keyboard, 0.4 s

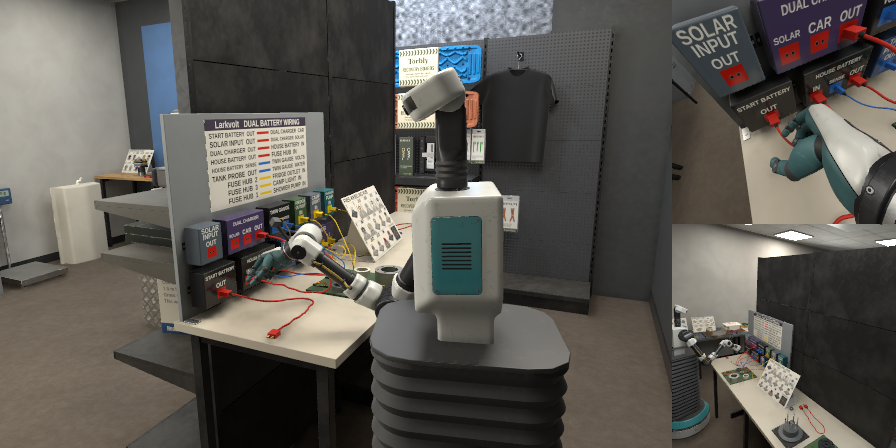R -266 477 1417, -64 69 -34, -40 9 91, 24, tips 15 20 124, 15 74 125, 6 43 74, -10 40 66, -21 39 60. Base. Camera 1453, 0 21 98, 100 2 0

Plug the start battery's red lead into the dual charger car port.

> d49 f18 s37 i6 q24
